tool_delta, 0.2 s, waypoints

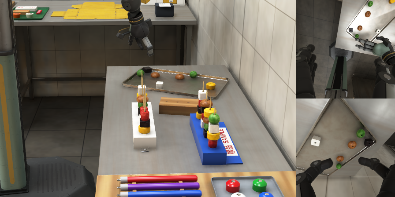R -7 580 1979, 25 94 24, -44 -11 89, 52, tips 0 -36 132, 23 102 129, 0 34 133, -23 101 131. L -41 312 2144, 0 100 0, 19 0 -98, 126, tips 0 76 145, 23 -74 147, 0 -74 147, -23 -74 147. Base. Camera 717, 0 37 93, 100 0 0

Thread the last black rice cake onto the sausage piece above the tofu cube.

R487540530501496504501t500500500i500500500m500501500r500502498 L500500500 B500500500
